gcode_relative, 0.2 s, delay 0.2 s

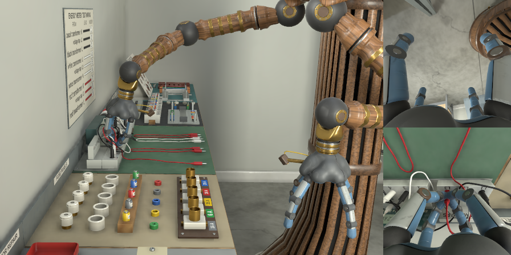R 786 17 72, 20 -1 -98, 69 71 13, 7, tips 0 -12 176, 11 -1 175, 1 15 177, -15 -1 177. L 158 598 51, 0 0 -100, 45 -89 0, 195, tips 0 110 179, 110 0 179, 0 -110 179, -110 0 179. Base. Camera 550 1700 576, -3 -97 -25, -100 3 3

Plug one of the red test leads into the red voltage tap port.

T1 G91 G1 X-0.6 Y-0.6 Z-5.1 A-0.2 B0.4 C0.0 S0.0
T2 G91 G1 X-0.3 Y-0.1 Z0.2
